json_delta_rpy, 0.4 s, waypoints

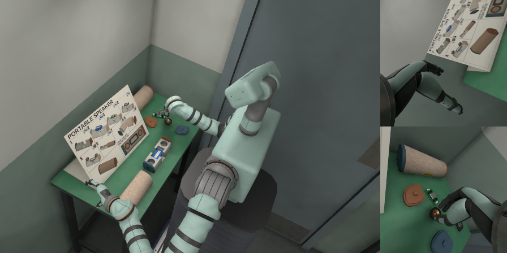R 425 -292 94, 0 0 -100, 55 -83 0, 17, tips 13 25 104, 17 54 105, 3 54 105. L 436 299 134, 61 8 -79, -73 45 -51, 81, tips 13 10 103, 18 -89 104, 3 -89 105. Base. Camera -11 800 1263, 18 -67 -72, -89 -43 18

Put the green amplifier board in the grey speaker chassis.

{"right": {"position": {"x": 70.5, "y": -64.3, "z": -32.5}, "rotation": {"roll": 0.0, "pitch": -0.1, "yaw": -14.1}, "grip": 0.55, "thumb": {"thumb_x": 0.0, "thumb_y": -13.7, "thumb_z": 0.0}, "index": {"index_x": 0.0, "index_y": 13.6, "index_z": 0.0}, "middle": {"middle_x": 0.0, "middle_y": 13.5, "middle_z": 0.0}}, "left": {"position": {"x": 0.3, "y": -0.4, "z": 0.1}}, "base": {"forward": -0.1, "left": 0.0, "turn_left": 0.0}}
